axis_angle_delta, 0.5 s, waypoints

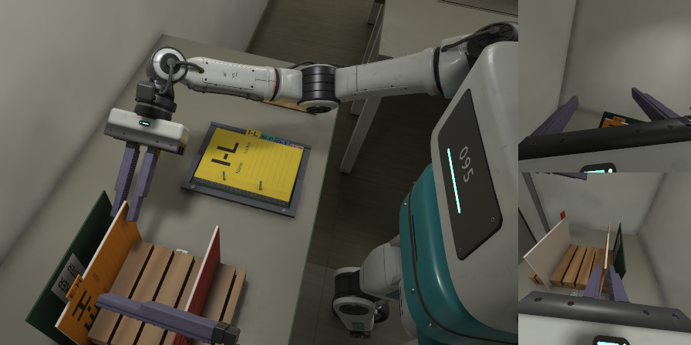R 612 15 134, 10 85 -52, 99 -12 0, 16. L 523 277 297, 99 -16 -4, -12 -89 44, 128. Base. Camera 379 325 735, 3 -59 -81, -99 -14 6

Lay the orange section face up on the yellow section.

right position: 0.0 0.5 -0.2; rotation: 0.42 -0.49 -0.76 0.2; gripper: 0.1
left position: 0.0 0.0 0.0; rotation: 0.54 -0.74 0.40 0.2
base: 0.0 0.0 0.0
